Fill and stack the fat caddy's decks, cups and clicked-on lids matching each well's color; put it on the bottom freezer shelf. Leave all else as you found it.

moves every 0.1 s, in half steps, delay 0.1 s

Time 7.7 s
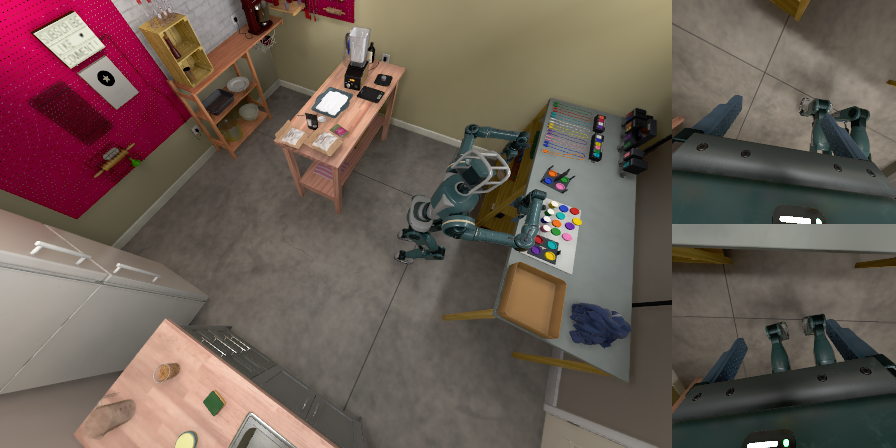C565 R775839417499600500475500403110e741795352 L791839527500600501475501403110e729804563

hold
R500496500 L500496500
R500484500e500484500 L500484500e500484500
R500468500e500468500 L500468500e500468500
R500456500e500456500 L500456500e500456500
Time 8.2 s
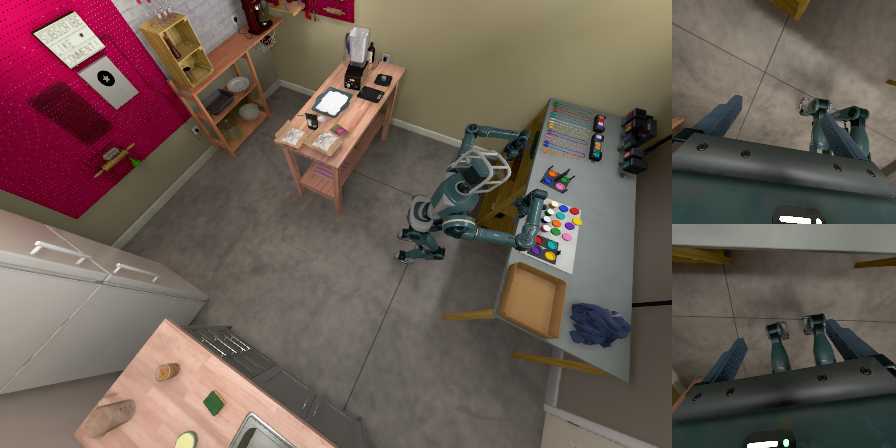C565 R775836417499600500475500403110e741794353 L791836527500600501475501403110e729802563

R500448500e498452501 L500448500e502452499
R500450500e498454501 L500450500e502456499
R500458500e500460500 L500458500e500460500
R500460500e500460500 L500460500e500460500
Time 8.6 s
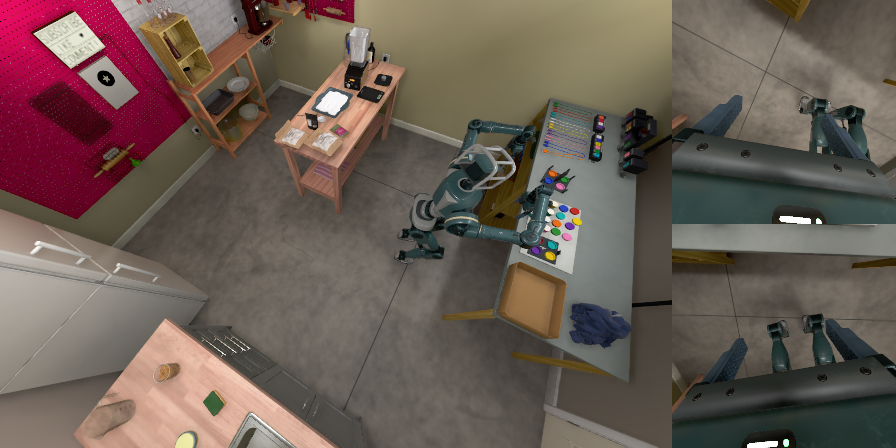C565 R775826417500600500475500403110e740785353 L791826527500600501475501403110e729793563

R500460500e500460500 L500460500e500460500
R500462500e500462500 L500462500e500462500
R500464500e500464500 L500464500e500462500
R500464500e500464500 L500464500e500464500
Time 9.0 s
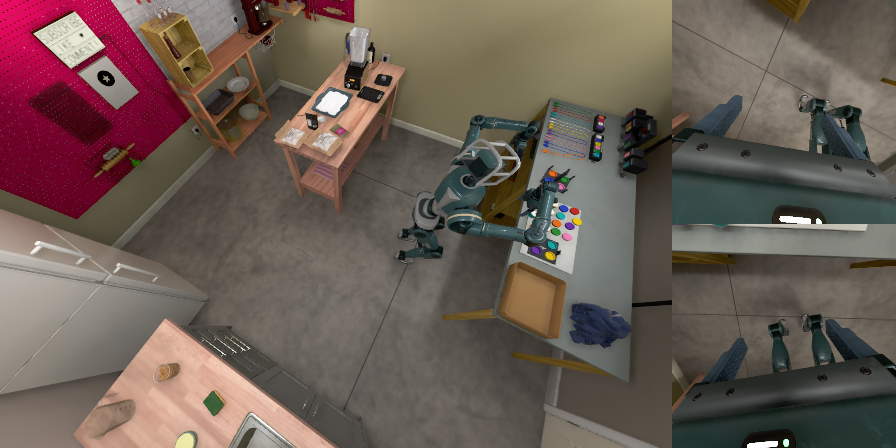C565 R775817417499600500475500403110e740776353 L791817527500600501475501403110e729784563

R500466500e500464500 L500466500e500464500
R500474500e502468499 L500474500e498468501
R500488500e502480499 Le498480501
hold
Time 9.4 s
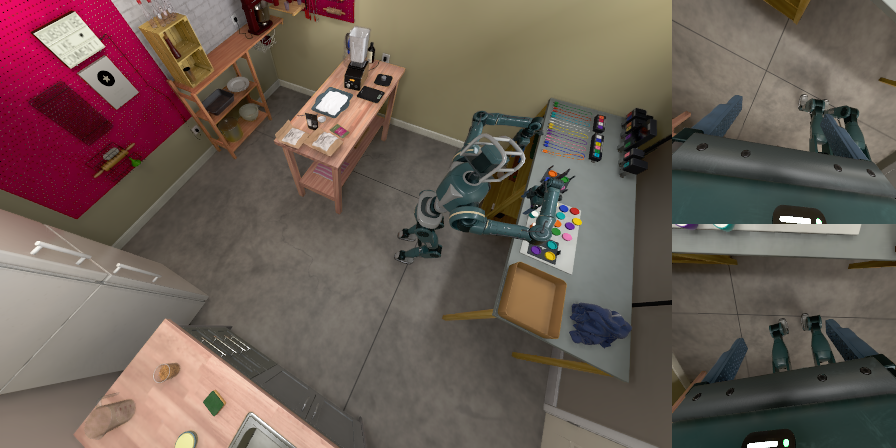C565 R775811417500600500475500403110e740769353 L791811527500600501475501403110e729777563

hold
hold
hold
hold
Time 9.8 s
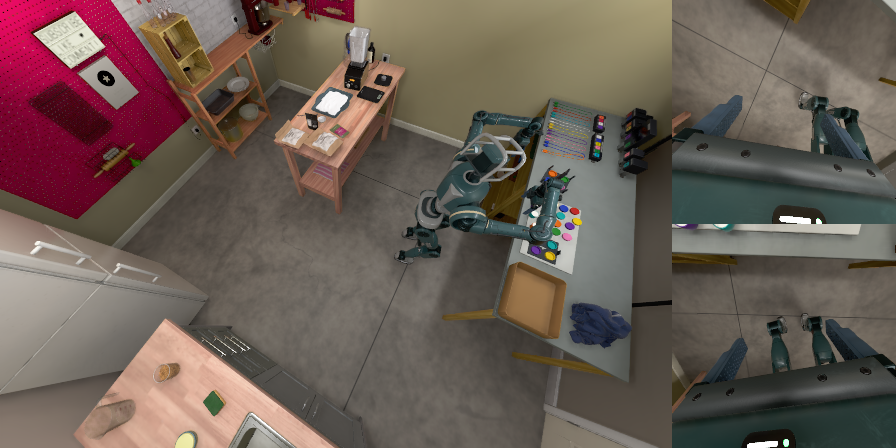C565 R775811417499600500475500403110e741768353 L791811527500600501475501403110e728776563

B503502499
B508507496
B515512493
B521517490
B527520488
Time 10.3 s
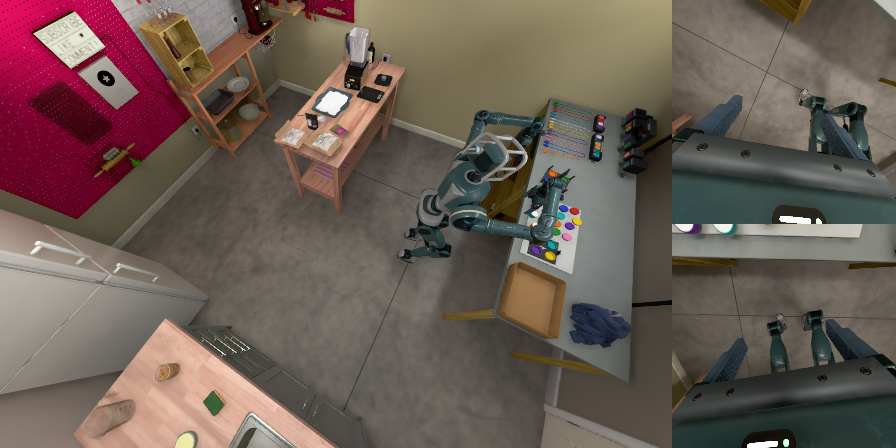C565 R778811418500600500474500403110e743768354 L795811527500600501474501403110e733776564

B532524486
B536528484
B540531482
B543533480
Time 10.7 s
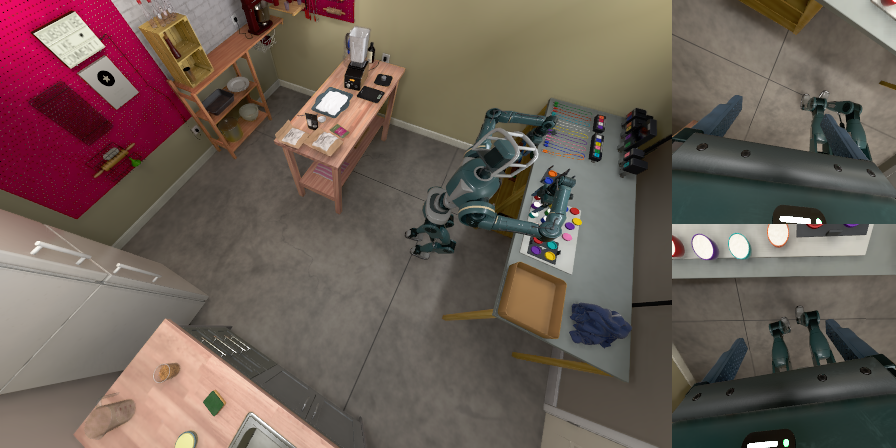C565 R793811420500600500470500405110e755768357 L814811528500600501470501405110e753776568

B546535479
B548537478
B549537478
B549537478
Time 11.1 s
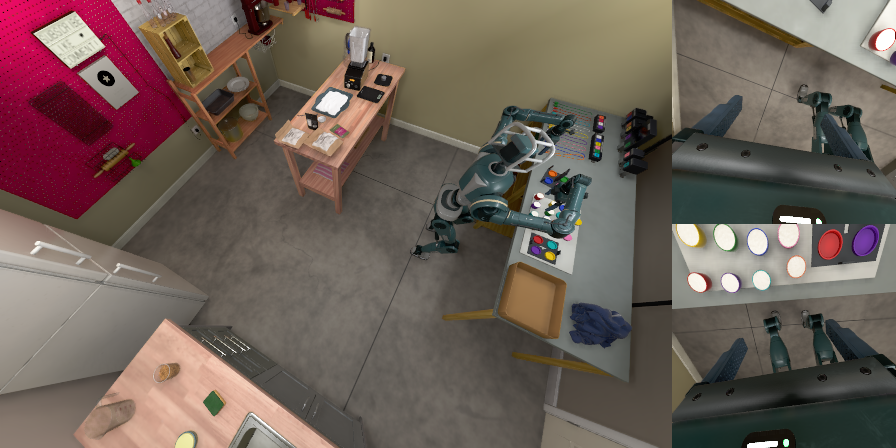C565 R814811422500600500464500407110e772768362 L842811529500600501464501407110e784776572

B548537478
B546536478
B544534480
B541531482
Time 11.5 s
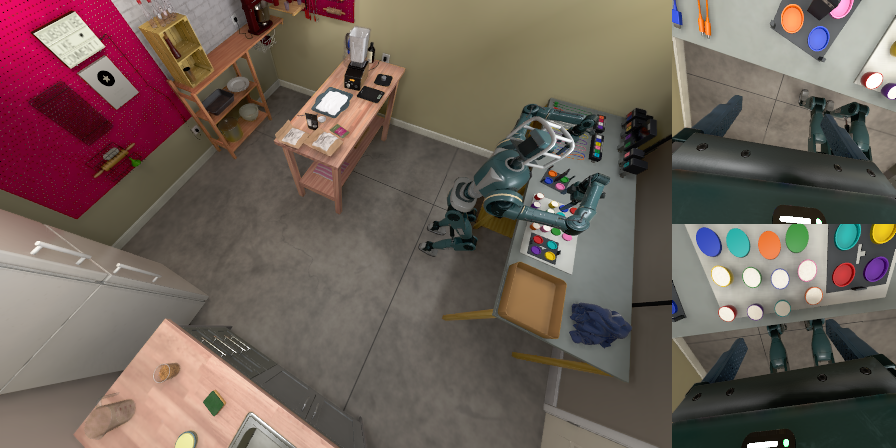C565 R836811423500600500458500409110e791768365 L871811528500600501458501409110e816776574

B537528483
B532525485
B527521487
B522517490
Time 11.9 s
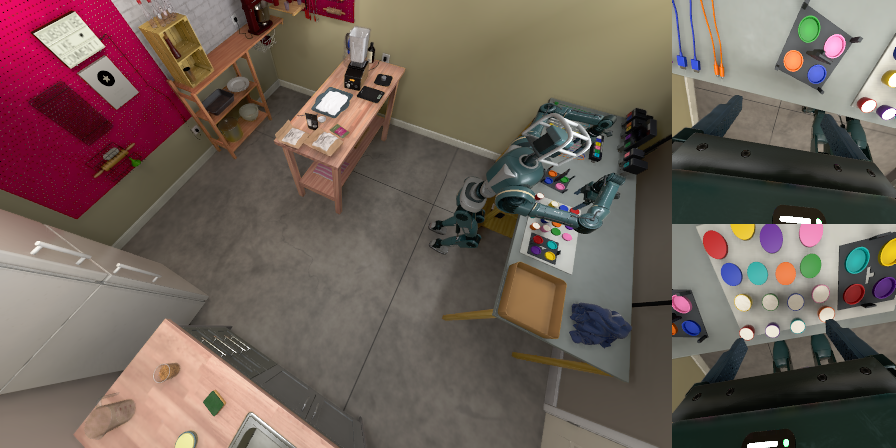C565 R854811422499600500454500411110e805768367 L894811525500600501454501411110e841776575

B516513492
B510508495
hold
hold
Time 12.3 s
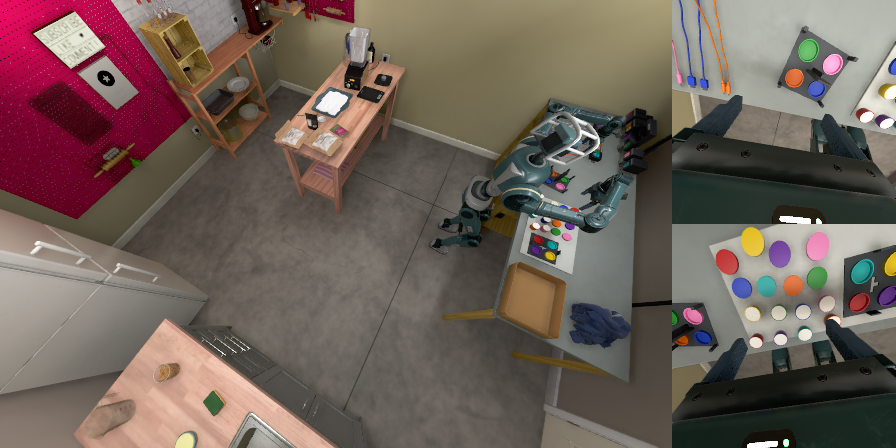C565 R862811422499600500452500413110e812768368 L905811524500600501451500413110e853776574

hold
hold
hold
hold
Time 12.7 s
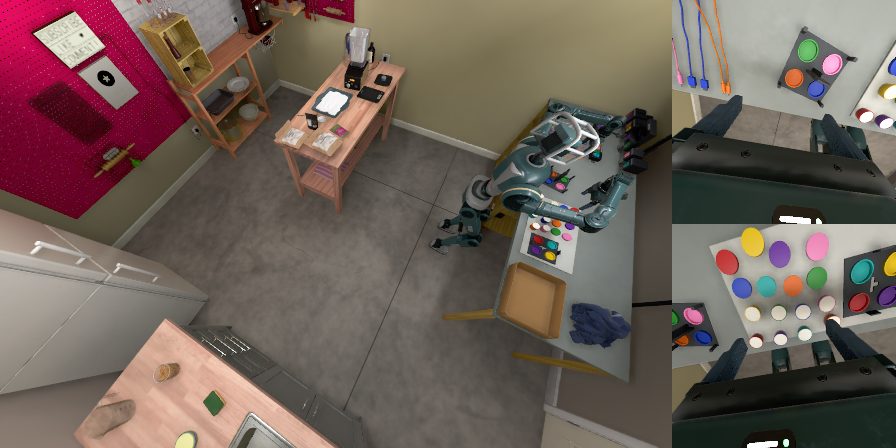C565 R862811422500600500452500413110e812768368 L904811524500600501451501413110e853776574

hold
R491500484 L496500480500498500460
R480500464 L492500457500494500500e516484484
R467500439 L486500428500492500500e527476472
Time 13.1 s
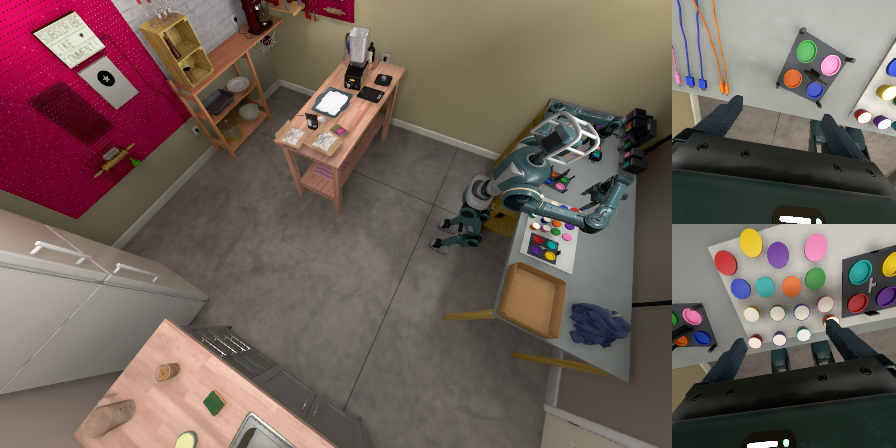C565 R861811419500600500451500413110e811768367 L904811521500600501452501412104e854775574

R460502424 L482500410500490500500e533466462
R456516417 L480500399500488500500
R456534420 L481500393500486500500
R463554432 L480500392498486501500
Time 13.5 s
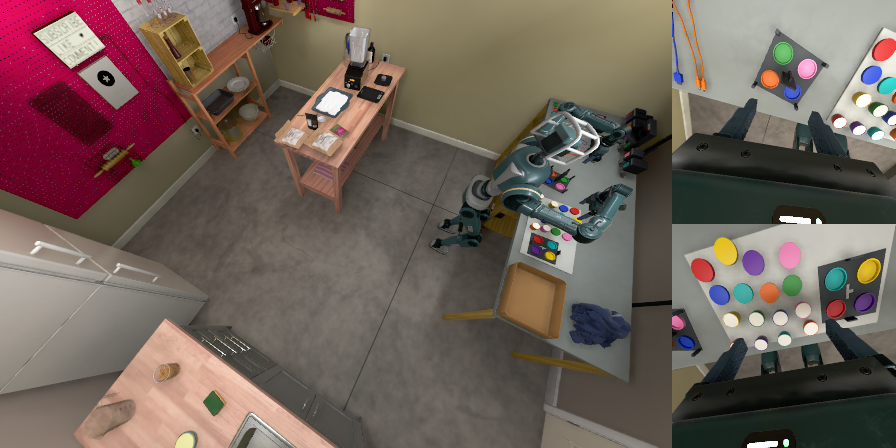C565 R852814404500600501452500413110e801770355 L901811502500600501460501409070e860768566

R473564449 L480500392498488501500e535450429
R483556467 L481500393498488501500e531450422
R488538479 L481500393500486500500
R494520490 L479500395499486498500
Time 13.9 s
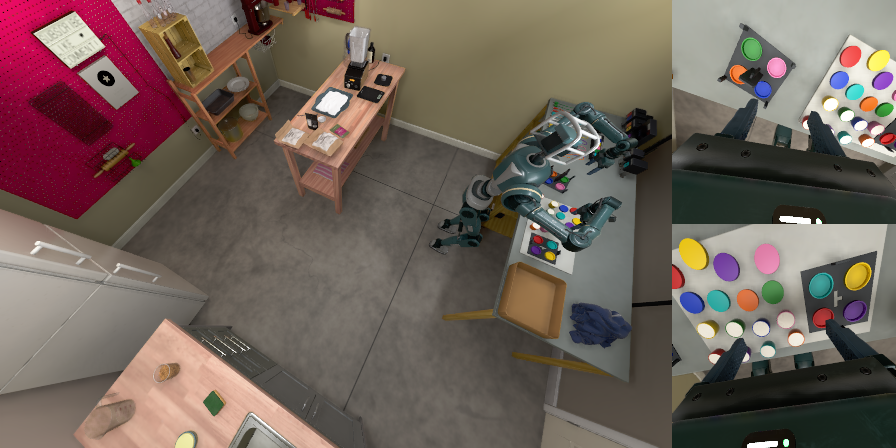C565 R847825394500600500451500413110e791777346 L896811479500600501469501405070e868757550

L479500395497486500500
L482502395497486500500e517474408
L482512398500486500500e514478405
L485542416500486500500e516498419
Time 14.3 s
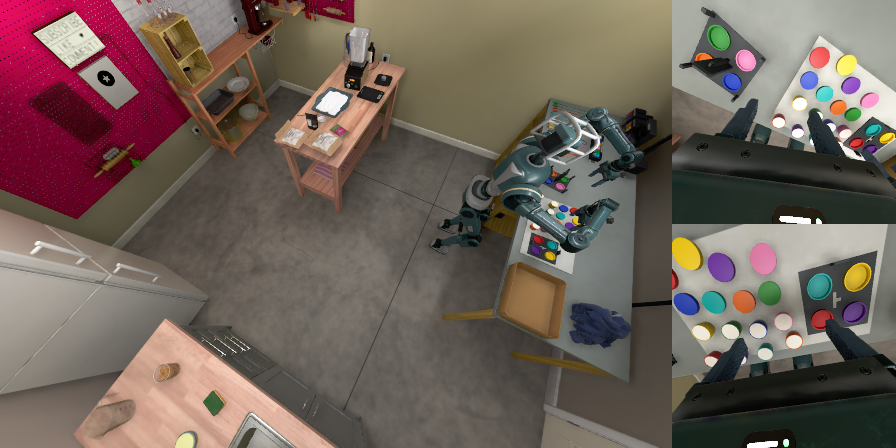C565 R846827393500600500451500413110e790779345 L893812457500600501479501402070e873751531

L490574441498486501500e518516441
L496596464497486500500
L497602474499486498500
L496606477500488500500
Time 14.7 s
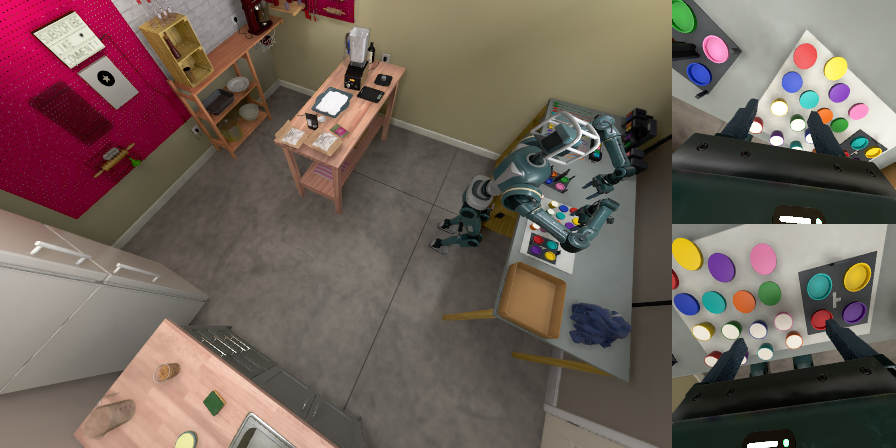C565 R846827393500600500451500413110e790779345 L890828445500600500489500401070e876753517

L496604477500488500500e518542462
L497602481499488498500e513538463
L497592481499488498500e514548467
L497570484498490501500e514550483
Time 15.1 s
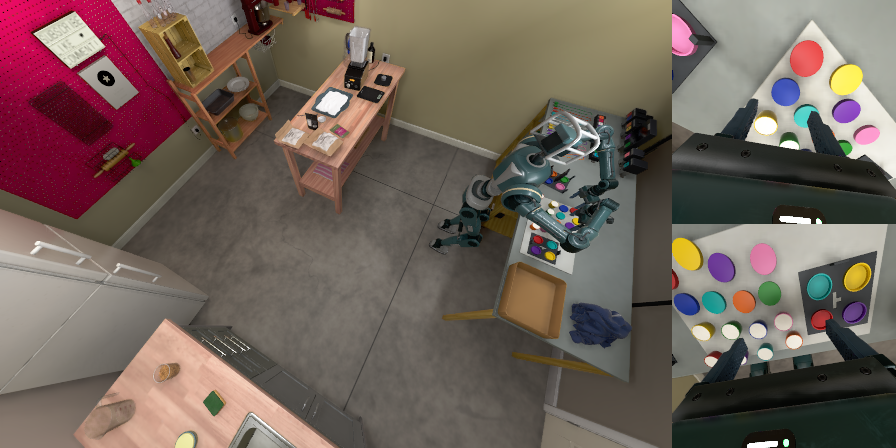C565 R846827393500600500451500413110e790779345 L889850440500600501498501400070e880762508

L499546490498494501500e511540491
L499522496
hold
hold
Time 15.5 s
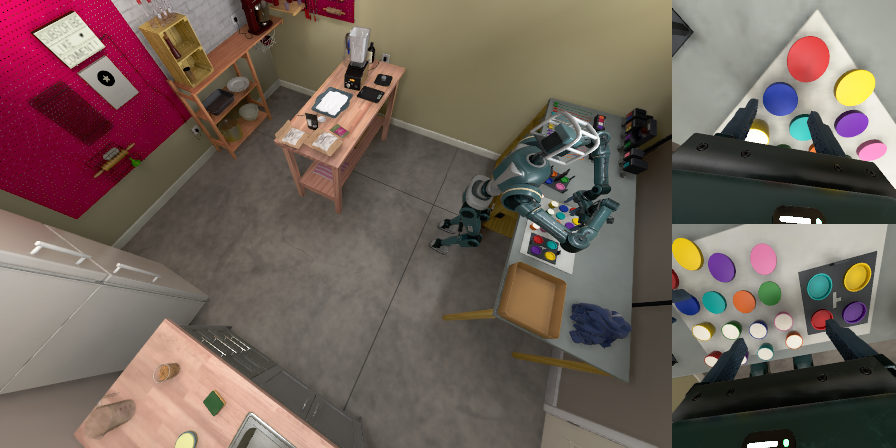C565 R846827393500600500451500413110e790779345 L889858438500600500501500400070e882770505

hold
R493500485 L502510506
R486498470 L505522509
R476498452 L504530507
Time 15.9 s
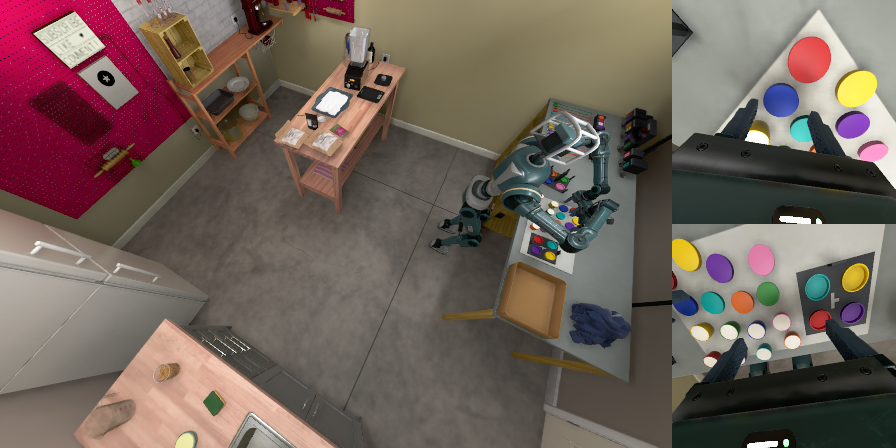C565 R845827391500600500451500413110e789779345 L889860439500600500501500400070e882770506

R466496437 L502532506
R459496427 L501528502
R458496423 L500524500500498500460
R462498427e431502480 L500514500500500500460
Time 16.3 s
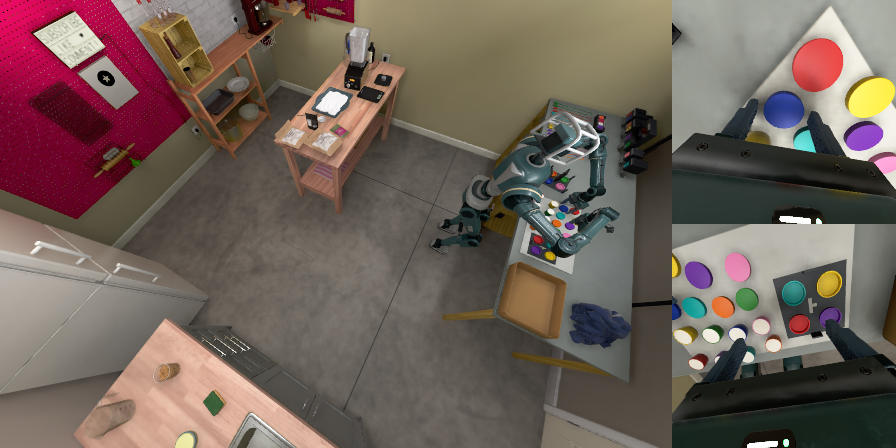C565 R838826378500600500451500413110e777780340 L890866440500600500501500400070e883774505

R466498435e442500486 L500504500500500500460
R474496454e455502490 L500500500500500500460
R483498470e472502495 L500500500500500500490
R491500484 L500500500500500500490
